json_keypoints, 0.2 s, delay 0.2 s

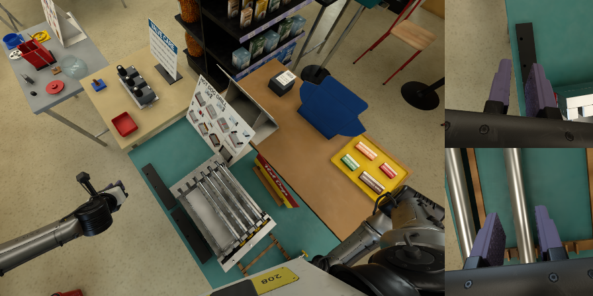R -102 -216 84, -19 54 -82, 94 34 0, 36. L 417 331 300, 62 6 -78, 10 -100 0, 20. Base. Head -17 69. Camera 213 -16 942, 34 -11 -93, -29 -96 0
{"right": {"points": [-78.6, -280.4, 182.0, -128.2, -225.2, 83.6, -75.3, -206.2, 83.7]}, "left": {"points": [343.2, 323.7, 394.0, 419.2, 311.1, 299.9, 415.3, 350.6, 299.9]}, "base": [0.0, 0.0, 0.000], "head": [-0.299, 1.202]}

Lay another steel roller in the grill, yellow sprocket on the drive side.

{"right": {"points": [-98.3, -230.0, 136.9, -147.2, -173.8, 38.8, -94.2, -155.2, 39.1]}, "left": {"points": [343.2, 322.7, 393.8, 419.2, 310.0, 299.7, 415.4, 349.5, 299.6]}, "base": [0.1, -0.1, 0.000]}
